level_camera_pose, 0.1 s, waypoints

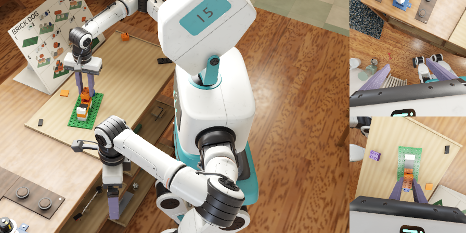R -259 1250 1253, 0 100 0, -98 0 18, 30. L -94 1069 685, 0 100 0, -8 0 100, 128. Base. Camera 1338, 5 74 67, 100 -7 0
R435812563500600500402500518030 L477767421500600500492500600128 B500500500

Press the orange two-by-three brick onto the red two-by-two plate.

R435813563500600500401500514020
